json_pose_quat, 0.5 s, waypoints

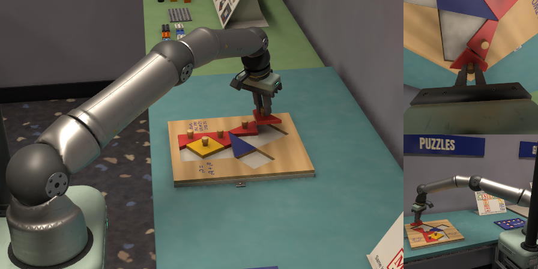R 564 574 65, 16 17 -97, -72 70 0, 16. Base. Camera 264 -1077 913, 7 87 -48, 99 -9 -3
{"arm": {"position": [0.564, 0.574, 0.065], "rotation": [0.110, -0.386, 0.915, 0.046], "gripper": 0.016}, "base": [0.000, 0.000, 0.000]}

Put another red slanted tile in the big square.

{"arm": {"position": [0.473, 0.524, 0.093], "rotation": [0.107, -0.386, 0.915, 0.044], "gripper": 0.000}}
